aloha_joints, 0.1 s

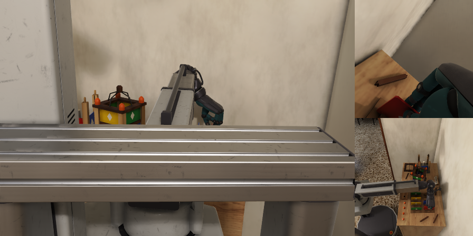R joints 9 94 170 -37 -95 89, 684 -211 1038, 0 0 -100, -19 -98 0, 0, tips 15 39 121, 24 53 121, 7 53 123, -9 29 70, -16 30 60. Torso joints 693. Base. Camera -527 5 1492, 94 -6 -33, -5 -100 3
[0.153, 1.640, 0.170, -0.650, -1.651, 1.558, 0.00, 0.015, 0.039, 0.121, 0.024, 0.053, 0.121, 0.007, 0.053, 0.123, -0.009, 0.029, 0.070, -0.016, 0.030, 0.060, 0.693, 0.000, 0.000, 0.000]

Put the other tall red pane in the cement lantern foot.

[0.152, 1.664, 0.172, -0.651, -1.671, 1.544, 0.01, 0.016, 0.050, 0.117, 0.023, 0.049, 0.119, 0.006, 0.046, 0.120, -0.009, 0.028, 0.066, -0.016, 0.030, 0.058, 0.693, 0.000, 0.000, 0.000]
